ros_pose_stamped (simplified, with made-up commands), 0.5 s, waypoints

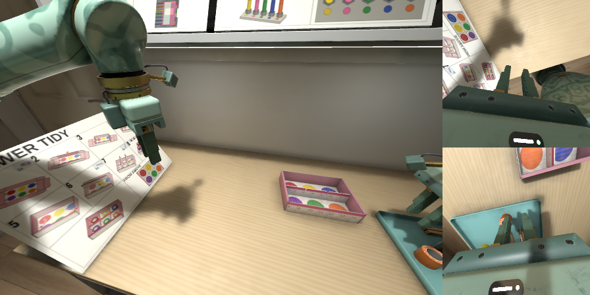R 518 -402 912, 2 1 -100, 100 -1 2, 24. L 440 213 1056, 1 -1 -100, -56 -83 0, 24. Base. Camera 224 18 1238, 82 17 -55, 21 -98 0
right_pose: {position: {x: 0.5184, y: -0.4024, z: 0.9117}, orientation: {x: 0.709, y: 0.705, z: 0.008, w: 0.004}}
right_gripper: {position: 0.0239}
left_pose: {position: {x: 0.4397, y: 0.2133, z: 1.0556}, orientation: {x: 0.956, y: -0.294, z: 0.006, w: 0.002}}
left_gripper: {position: 0.0240}
base: {forward: 0.0000, left: 0.0000, turn_left: 0.000}

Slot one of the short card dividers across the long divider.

right_pose: {position: {x: 0.4610, y: -0.5009, z: 0.9072}, orientation: {x: 0.712, y: 0.702, z: 0.002, w: 0.005}}
left_pose: {position: {x: 0.4397, y: 0.2133, z: 1.0556}, orientation: {x: 0.956, y: -0.294, z: 0.007, w: 0.001}}
base: {forward: 0.0000, left: 0.0001, turn_left: 0.000}
